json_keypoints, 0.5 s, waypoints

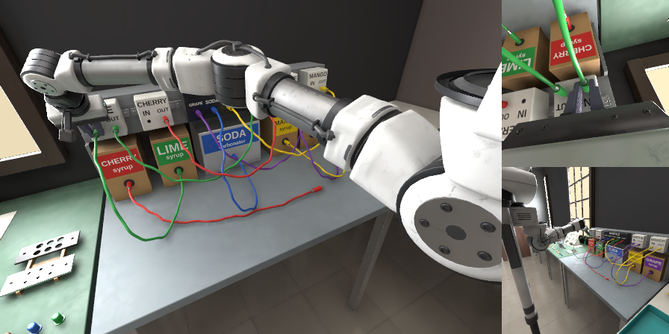R 906 399 262, 63 -1 -78, 2 100 0, 14. Base. Camera 183 253 499, 77 -34 -54, -43 -90 -5
{"arm": {"points": [830.7, 400.5, 354.9, 906.0, 381.5, 261.8, 906.6, 415.9, 261.6]}, "base": [0.0, 0.0, 0.000]}

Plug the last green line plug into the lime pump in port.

{"arm": {"points": [829.2, 401.4, 354.8, 905.5, 376.5, 262.7, 906.4, 422.8, 262.5]}, "base": [-0.9, -0.4, 0.001]}
